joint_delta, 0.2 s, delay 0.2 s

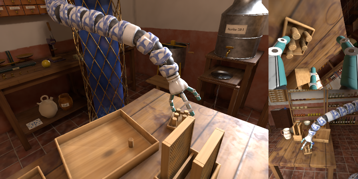R joints -21 26 -20 -2 -11 -14 7, 663 534 92, 26 43 -87, 46 73 50, 140, tips 0 -78 147, 67 39 147, -67 39 146. Torso joints 674. Camera 1281 285 539, -88 -1 -48, 2 100 -5

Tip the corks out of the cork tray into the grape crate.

R394484570518533498444501t500501500i500500500m500500500
